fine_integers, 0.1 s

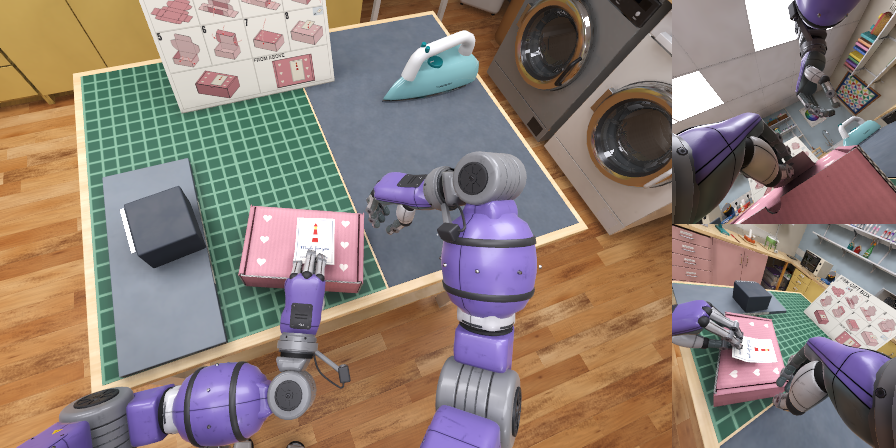R 544 -241 149, -13 2 -99, 54 84 -5, 10, tips 15 34 125, 21 59 125, 4 59 125, -13 60 122. L 478 -122 100, 87 2 -50, -50 0 -87, 0, tips 16 -41 124, 24 -53 124, 7 -52 124, -10 -42 56. Base. Camera 257 -140 719, 44 -2 -90, 8 -99 6
54431,-24131,14929,-8551,-28824,239,1005,1484,3416,12458,2112,5939,12508,408,5904,12533,-1273,5973,12180,47802,-12164,10031,-15845,15693,-8919,0,1560,-4087,12366,2357,-5264,12445,651,-5172,12436,-1014,-4241,5630,0,0,0

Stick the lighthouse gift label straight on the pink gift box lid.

54439,-24159,14897,-8550,-28821,241,968,1484,3419,12461,2110,5862,12549,410,5901,12536,-1275,5971,12183,47801,-12164,9829,-15854,15711,-8905,0,1629,-4863,12100,2224,-4963,12301,599,-4726,12213,-1012,-4244,5624,-1,4,0
